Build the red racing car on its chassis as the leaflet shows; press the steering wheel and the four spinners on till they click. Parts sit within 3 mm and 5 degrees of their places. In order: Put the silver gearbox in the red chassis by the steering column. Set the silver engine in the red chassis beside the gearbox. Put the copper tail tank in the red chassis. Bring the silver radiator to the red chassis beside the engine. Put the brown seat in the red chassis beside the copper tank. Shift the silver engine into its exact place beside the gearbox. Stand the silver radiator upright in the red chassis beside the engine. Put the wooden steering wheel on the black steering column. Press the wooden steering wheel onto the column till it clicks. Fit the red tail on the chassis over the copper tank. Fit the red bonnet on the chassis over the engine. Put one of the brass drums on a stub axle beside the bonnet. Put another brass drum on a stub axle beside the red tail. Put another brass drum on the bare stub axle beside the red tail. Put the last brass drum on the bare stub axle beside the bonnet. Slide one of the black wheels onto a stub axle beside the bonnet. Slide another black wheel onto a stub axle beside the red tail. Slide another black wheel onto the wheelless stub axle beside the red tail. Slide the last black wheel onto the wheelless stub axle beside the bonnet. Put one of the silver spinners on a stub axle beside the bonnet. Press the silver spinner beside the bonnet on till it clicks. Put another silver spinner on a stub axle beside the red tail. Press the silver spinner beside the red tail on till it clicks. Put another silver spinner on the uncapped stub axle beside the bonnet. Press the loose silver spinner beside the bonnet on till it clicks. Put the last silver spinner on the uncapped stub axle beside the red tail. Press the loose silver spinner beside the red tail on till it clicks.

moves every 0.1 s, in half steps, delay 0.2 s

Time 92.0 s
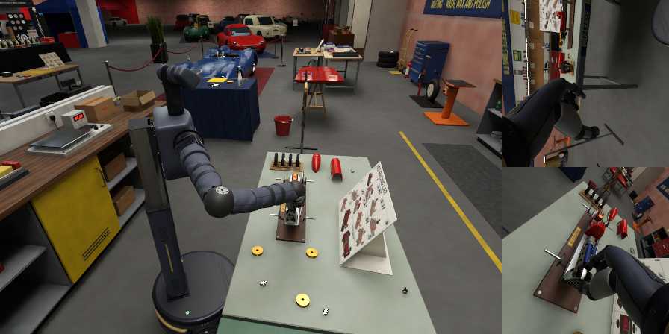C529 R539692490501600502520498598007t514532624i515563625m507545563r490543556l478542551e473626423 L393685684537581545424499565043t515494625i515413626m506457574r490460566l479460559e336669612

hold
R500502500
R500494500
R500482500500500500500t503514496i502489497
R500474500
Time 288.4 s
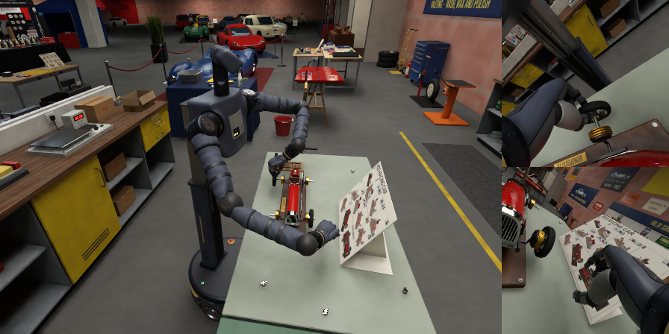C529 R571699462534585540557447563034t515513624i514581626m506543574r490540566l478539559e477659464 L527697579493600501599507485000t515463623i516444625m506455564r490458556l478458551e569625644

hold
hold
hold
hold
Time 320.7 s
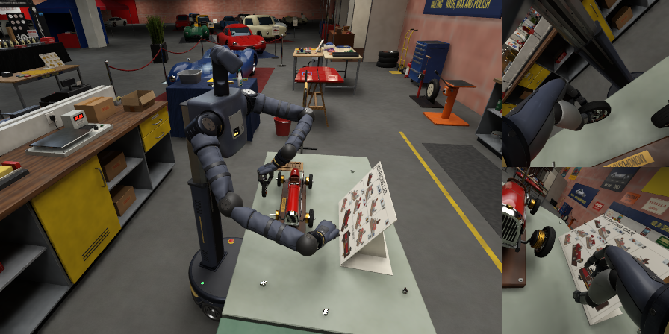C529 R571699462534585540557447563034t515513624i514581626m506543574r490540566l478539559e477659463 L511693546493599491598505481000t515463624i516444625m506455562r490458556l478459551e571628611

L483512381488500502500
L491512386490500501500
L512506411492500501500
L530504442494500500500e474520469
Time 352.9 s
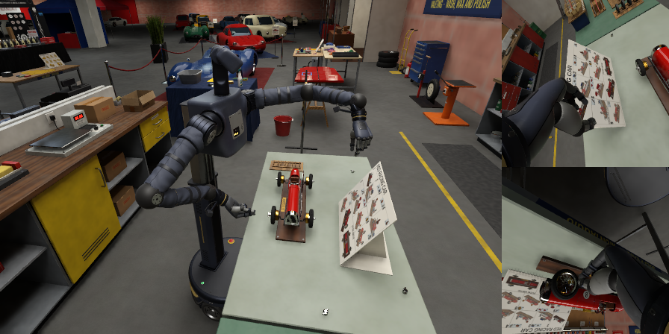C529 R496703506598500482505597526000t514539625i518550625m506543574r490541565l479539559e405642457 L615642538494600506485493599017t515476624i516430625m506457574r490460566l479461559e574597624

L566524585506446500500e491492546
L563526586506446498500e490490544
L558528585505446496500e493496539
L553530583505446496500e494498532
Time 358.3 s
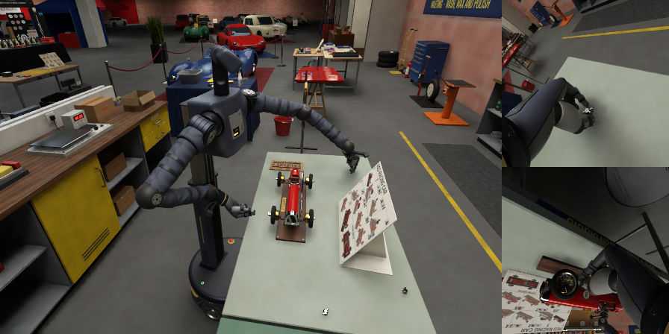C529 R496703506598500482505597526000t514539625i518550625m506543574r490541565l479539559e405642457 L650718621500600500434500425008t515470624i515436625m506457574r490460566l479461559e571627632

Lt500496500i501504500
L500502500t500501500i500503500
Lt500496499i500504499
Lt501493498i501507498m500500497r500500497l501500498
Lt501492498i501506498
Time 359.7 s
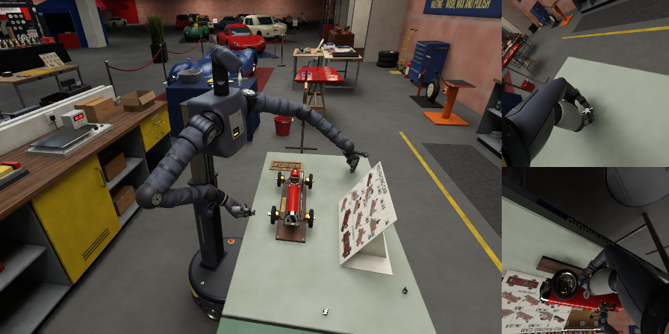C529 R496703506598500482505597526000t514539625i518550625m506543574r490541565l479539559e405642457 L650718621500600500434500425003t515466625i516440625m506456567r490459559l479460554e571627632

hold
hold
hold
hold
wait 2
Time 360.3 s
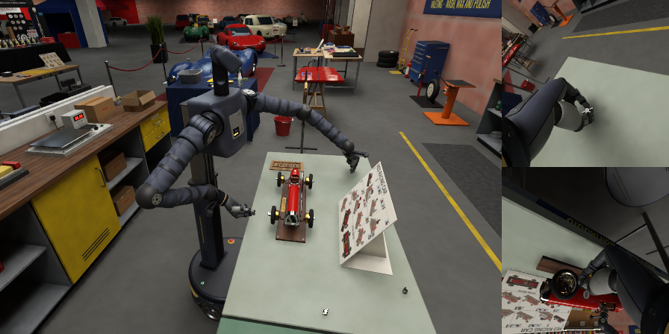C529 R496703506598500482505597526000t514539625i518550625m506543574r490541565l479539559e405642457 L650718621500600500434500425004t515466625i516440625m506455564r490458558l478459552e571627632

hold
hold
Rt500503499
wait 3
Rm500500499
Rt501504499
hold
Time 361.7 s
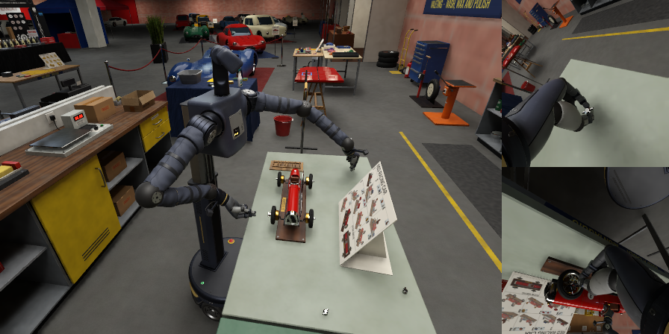C529 R497702501598504480501597525000t514539625i518550625m506543573r490541565l479539559e406639455 L649712622501600500432501427004t515466625i516440625m506455564r490458558l478459552e571623636

R525500410498510513500 L423428521499538503500
R536478404498514513500t500503499 L411424524499544503500
R554456413501518510500 L403424524500544500500
R568444429501520504500 L404428524500540500500
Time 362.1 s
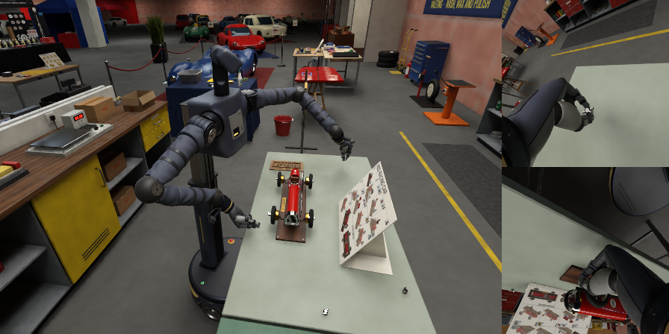C529 R502703482596514474493597525000t514539625i518550625m506543573r490541565l479539559e411629448 L635696626501600500416501446004t515466625i516440625m506455564r490458558l478459552e566609659

R582440451503520497500 L438454516499524503500
R595442474507518491500 L479484506499510503500
R602444495510514486500r500500499l500500499
R603444514508510482500t501504499
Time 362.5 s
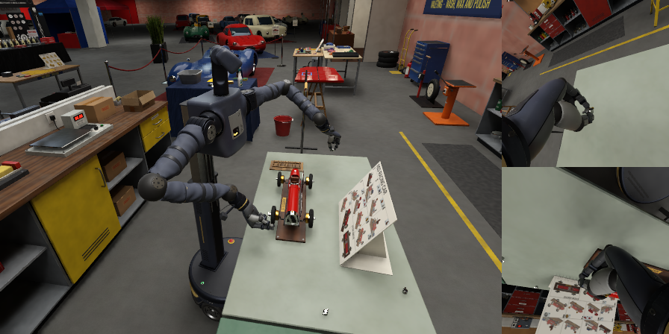C529 R518690468591515461496596527000t514539625i518550625m506543573r490541565l479539559e416624444 L618683630501600500406501467004t515466625i516440625m506455564r490458558l478459552e549604681

R596442531508504480500i500501500
R587440547508498480500
R574444565504488482500
R563452575497478486500i500502500
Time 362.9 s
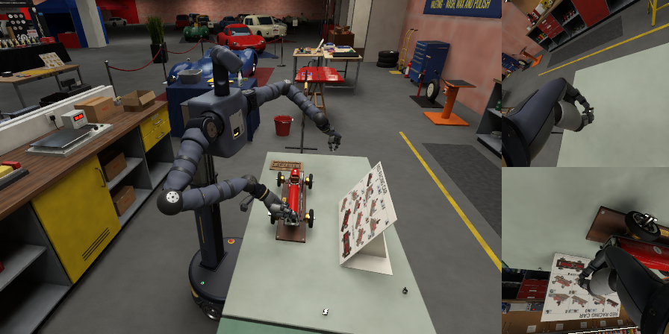C529 R540677472590506457511593534000t514539625i518550625m506543573r490541564l479539558e427641447 L619684629500600500405500468004t515466625i516440625m506455564r490458558l478459552e549604681

R552482568487468498500t500503499
R544512552477462508500
R525516529481474507500
hold
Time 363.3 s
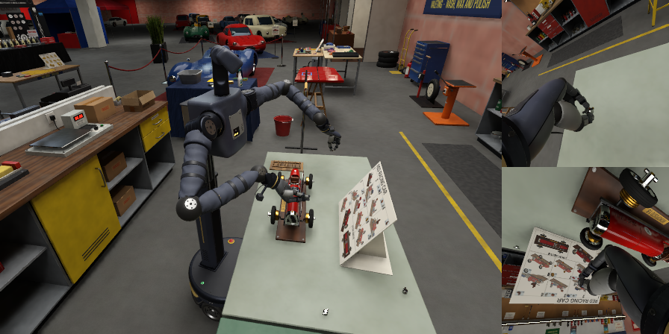C529 R554670488597499474509595531000t514538625i518550625m506543573r490541564l479539558e441651450 L619684630500600500405500468004t515466625i516440626m506455564r490458558l478459552e549604681

Rt501504499
R497500499
hold
hold
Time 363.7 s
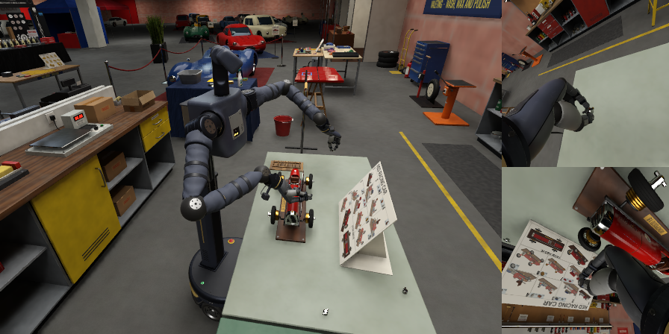C529 R556671491598499482505597526000t514538625i518550625m506543573r490541564l479539558e445651450 L618684630500600500405500468004t515466625i516440625m506455564r490458558l478459552e549604681

hold
R499500498
R499500498 L499500503
hold
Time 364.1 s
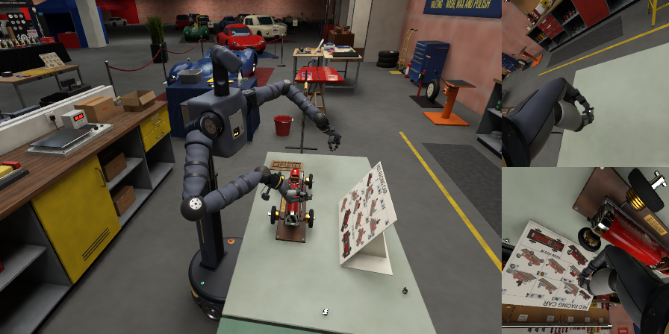C529 R556672490598500482505597526000t514539625i518550625m506543573r490541564l479539558e445651450 L619684630500600500405500468004t515466625i516440626m506455564r490458558l478459552e549604681

L500500500
Rt500503499
hold
R500500500 B500500504
B500500513
Rt501504499m500500499 B500500523
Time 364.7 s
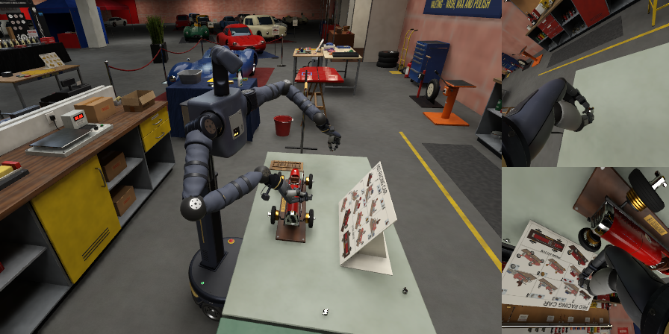C529 R556672490598500482505597526000t514538625i518550625m506543573r490541564l479539558e445651450 L619684630500600500405500468004t515466625i516440626m506455564r490458558l478459552e549604681

L499500504 B500500533
R501500504 B500500541
B500500548
B500500555
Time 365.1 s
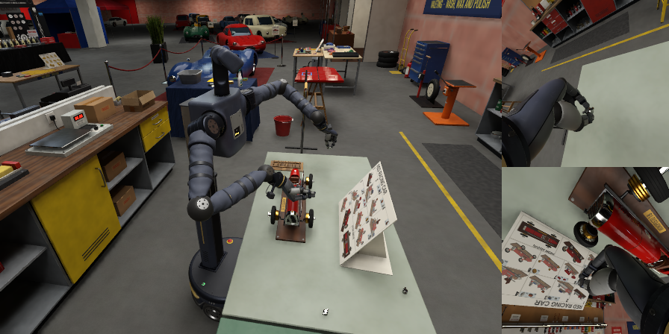C529 R561672497599500488503596526000t514539624i518550625m506543572r490541564l479539558e453651449 L615684640500600500408500462004t515466625i516440626m506455564r490458558l478459552e542604687

L498500501 B500500562
Ri500502500 L499500503500498500500 B500500568
R501498502i500502500 B500500572
Ri500502500 B500500575
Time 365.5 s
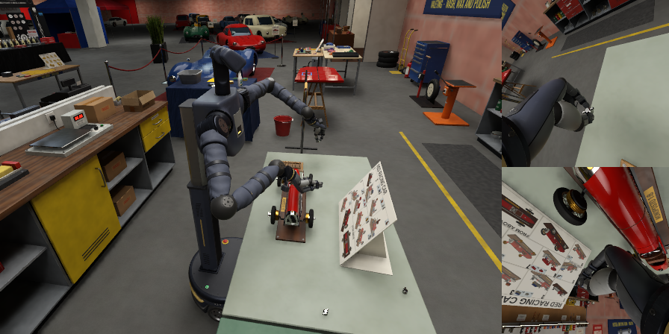C529 R574672516600500505499596526000t514539624i518550625m506543572r490541564l479539558e475651452 L602684667500600500415500447004t515466625i516440626m506455564r490458558l478459552e522604701

Rt500503499i500502500 B500500577
R498500501i500502500 B500500579
Ri500502500 B500500580
Ri500502500 B500500579
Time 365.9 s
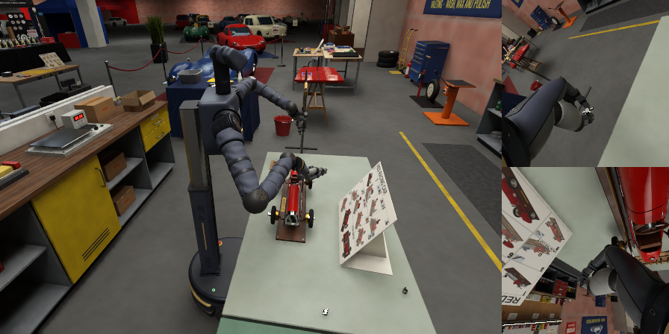C529 R585672546596500528493597525000t514539624i518550625m506543572r490541564l479539558e503651460 L578684699500600500430500428004t515466625i516440625m506455564r490458558l478459552e492604713

Ri500502500 B500500577
B500500574
B500500569
Rr500500499 B500500564
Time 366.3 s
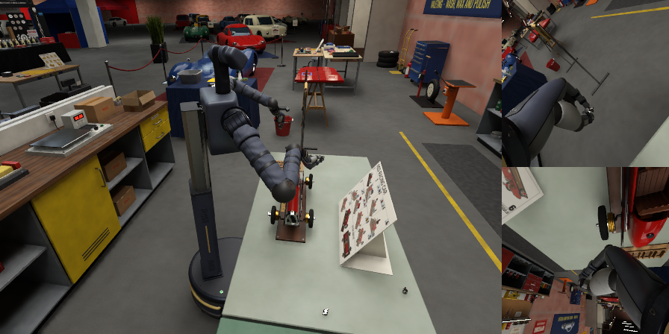C529 R588672579587500550487597523000t514538624i518550625m506543572r490541564l479539558e530651476 L544684725500600500450500414004t515466625i516440626m506455564r490458558l478459552e458604719

B500500558
B500500551
R501500497 B500500544
L501500497 B500500536
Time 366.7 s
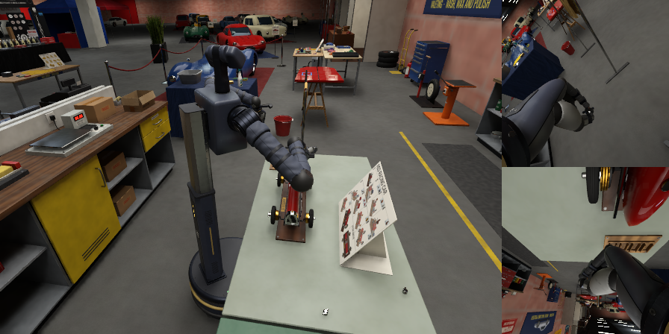C529 R585672606575500566483597520000t514538624i518550625m506543572r490541564l479539558e549651493 L513684740500600500468500405004t515466625i516440626m506455564r490458558l478459552e430604717

Rt501504499 B500500527
R501500497 L504498499 B500500517
R501500496 L504498499 B500500508
B495500502
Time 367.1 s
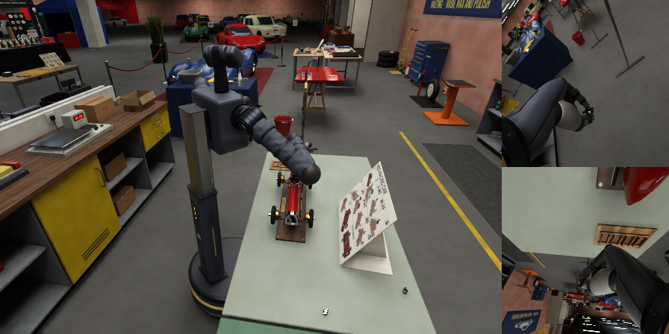C529 R581672621567500574481597518000t514538624i518550625m506543572r490541564l479539558e558651505 L494684746500600500479500402004t515466625i516440626m506455564r490458558l478459552e414604713

B485500499
L497498497 B472500499
Ri500502500 B460500499
Ri500502500 B450500500
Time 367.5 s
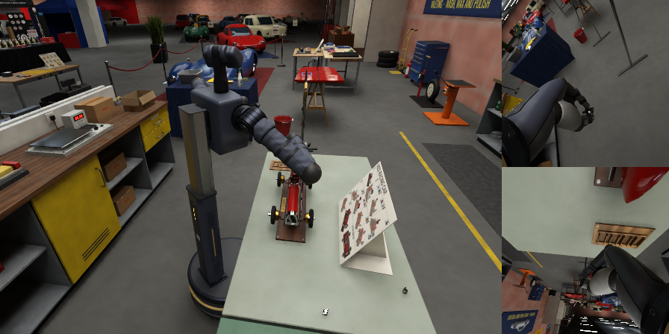C529 R578672620566500575480596517000t514539624i518550625m506543572r490541564l479539558e554651502 L490684745500600500480500402004t515466625i516440626m506455564r490458558l478459552e407604709

R494496496500500500500i500502500 B443500500
B440500500
Rt500503499 B440500499
B442500499
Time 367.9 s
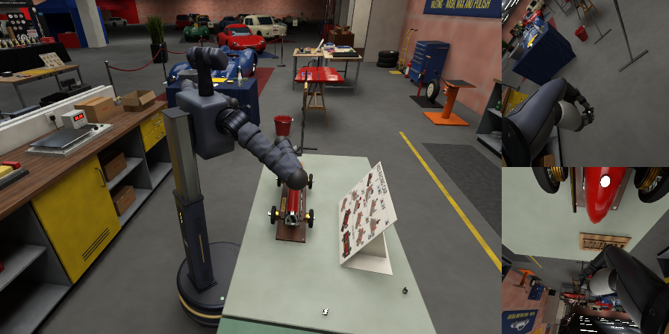C529 R561672608566500575480596517000t514539624i518550625m506543572r490541564l479539558e540651492 L473684733500600500480500402004t515466625i516440626m506455564r490458558l478459552e393604699

B448500499
Ri500502500 B457500500
Ri500502500 L503502503500502500500 B468500500
B481500500
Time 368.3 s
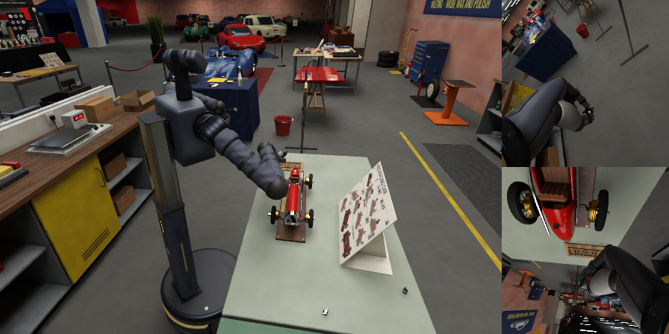C529 R540671593566500575480597517000t514539624i518550625m506543572r490541564l479539558e519651477 L452684718500600500480500402004t515466625i516440626m506455564r490458558l478459552e373604685

B493500499
B499500494
Rl500500499 B501500485
B501500474
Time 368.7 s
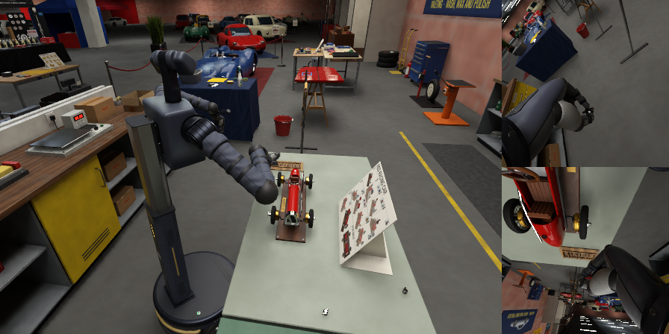C529 R532671587566500575480597517000t514539624i518550625m506543572r490541564l479539558e511651471 L445684712501600500479501402004t515466625i516440625m506455564r490458558l478459552e365604679

R498498494 L501496496 B500500465
B500500457
L503498497 B500500449
B500500442
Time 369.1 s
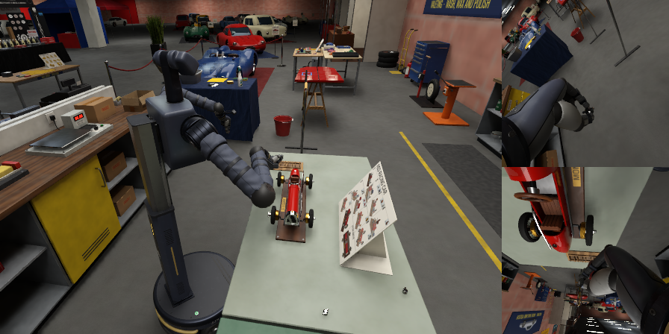C529 R536672578571500570482597519000t514539624i518550625m506543572r490540563l478539557e506651464 L457684709500600500472500404004t515466625i516440626m506455564r490458558l478459552e375604682

R502500499 B500500436
B500500431
L499500498 B500500427
R499500498t501504499 B500500424
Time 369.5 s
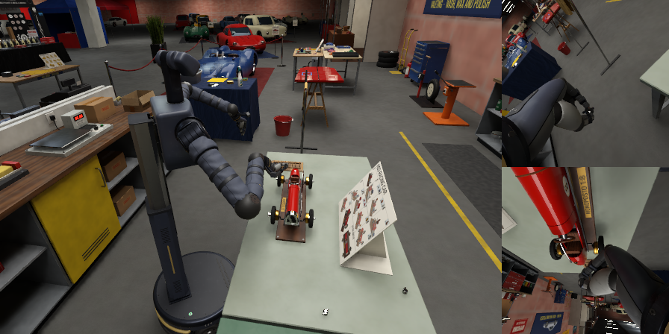C529 R540672555582500557485596522000t514539624i518550625m506543572r490540563l478539557e490650448 L485684698500600500456500410004t515466625i516440625m506455564r490458558l478459552e400604685

L502500499 B500500422
B500500421
B500500421
R497500499 B500500422
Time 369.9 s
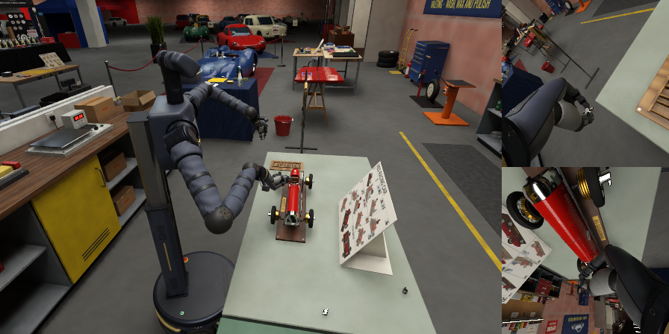C529 R538672519594500533491596525000t514539624i518550625m506543572r490540563l478539557e459650427 L523684671500600500434500425004t515466625i516440626m506455564r490458558l478459552e441604680

L497498499 B500500425
B500500429
Rl501500500 B500500434
B500500440
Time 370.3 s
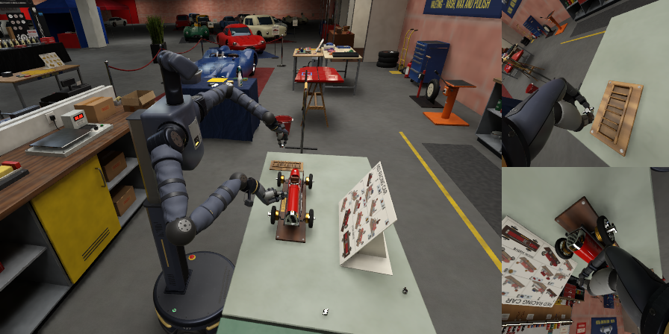C529 R530672492599500513497596526000t514539624i518550625m506543572r490540563l478539557e437650419 L547684644500600500420500440004t515466625i516440625m506455564r490458558l478459552e465604672

B500500447
R501498502 L499500503 B500500455
Rt500503499 B500500463
R501500502 L499500503 B500500472
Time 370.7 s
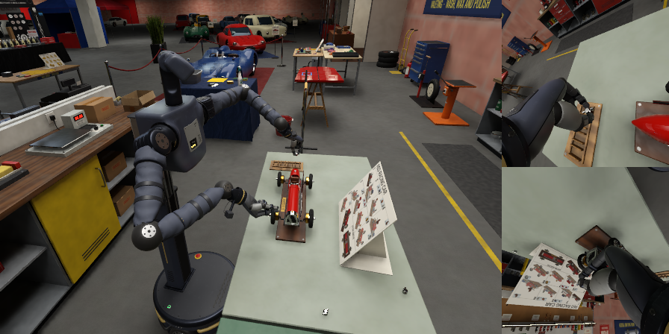C529 R518672469600500494502596526000t514539624i518550625m506543572r490540563l479539557e413650415 L563684615500600500410500456004t515466625i516440626m506455564r490458558l478459552e488604658

R501500502 B500500481
R501500502i500502500 L499500503 B500500491
Ri500502500 L499500504
R501500502m500500499
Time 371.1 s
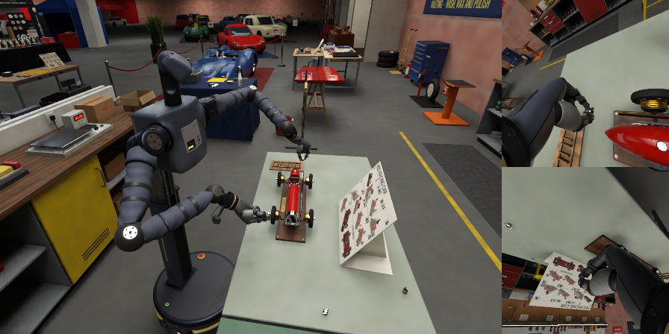C529 R511672459599500485504596526000t514539624i518550625m506543572r490540563l479539557e402650415 L569684601500600500406500465004t515466625i516440626m506455564r490458558l478459552e498604650

hold
hold
hold
hold
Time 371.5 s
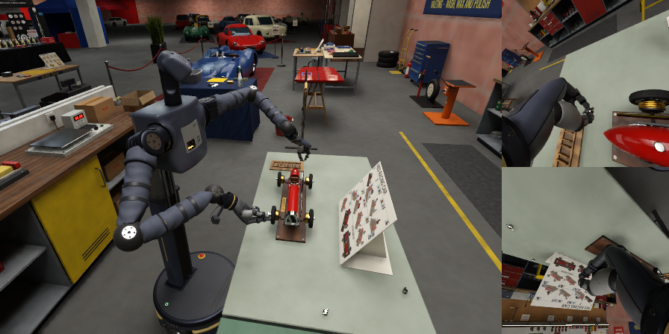C529 R511672459599500485504596526000t514539624i518550625m506543571r490540563l479539557e401651416 L569684601500600500406500465004t515466625i516440626m506455564r490458558l478459552e498604650

hold
hold
hold
hold
hold
hold
hold
hold
Rt501504499
hold
hold
hold
hold
hold
hold
hold
hold
hold
hold
Rt500503499
hold
hold
Ri500502500
Ri500502500
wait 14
Rt501504499 L501486504509508495500
L501474510519516489500
L500470513529522485500
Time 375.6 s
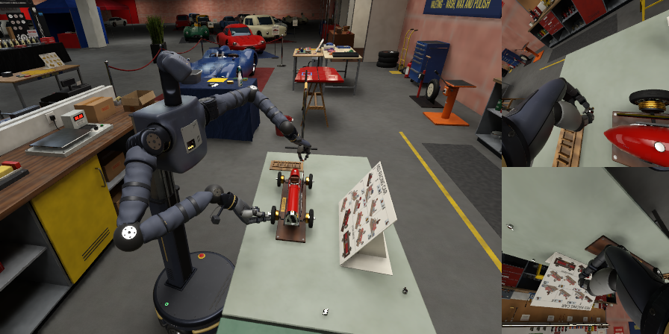C529 R511672459599500485504596526000t514539624i518550625m506543571r490540563l479539557e401651416 L569684601500600500406500465004t515466625i516440625m506455564r490458558l478459552e498604650

L498472511536528483500
L494480508539532484500
L492488507540534486500
L487496505541536490500
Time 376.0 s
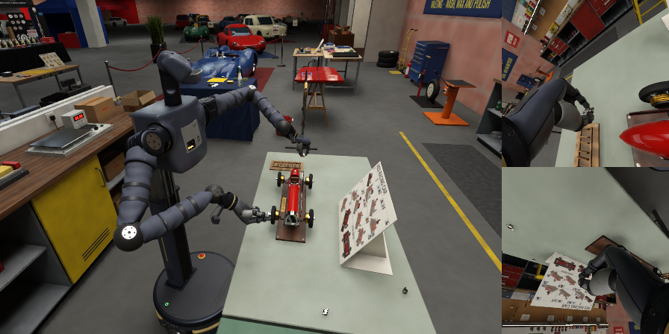C529 R511672459599500485504596526000t514539624i518550625m506543571r490540563l479539557e401651416 L570678604513597520403516483004t515466625i516440626m506455564r490458558l478459552e496604652

L482502502542534493500
Re500500500 L477506502544534497500e490518508
Rt500503499 L475510501542534500500
L471514502542532500500
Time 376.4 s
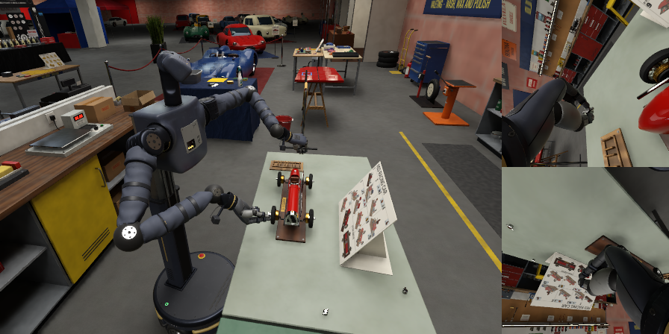C529 R511672459599500485504596526000t514539624i518550625m506543571r490540563l479539557e401651416 L568676606529586543404524515004t515466625i516440625m506455564r490458558l478459552e495605653

L470514500543532502500
L468518501544532503500
L468518499544530505500e494516502
L465518498544530505500e493518505
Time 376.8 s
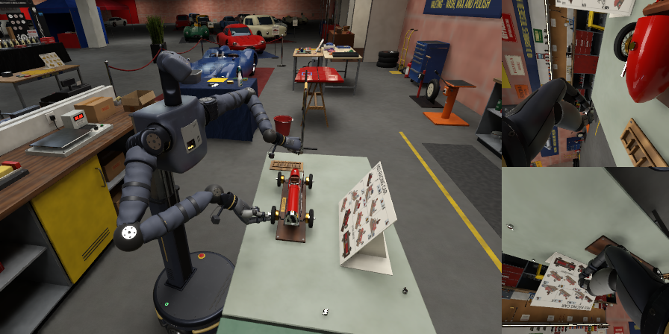C529 R511672459599500485504596526000t514539624i518550625m506543571r490540563l479539557e401651416 L562678607542568560412513546004t515466625i516440625m506455564r490458558l478459552e493608654

L465518498544530505500
L465518498545530507500
L464520496545530507500
L464520494543530508500e498512501
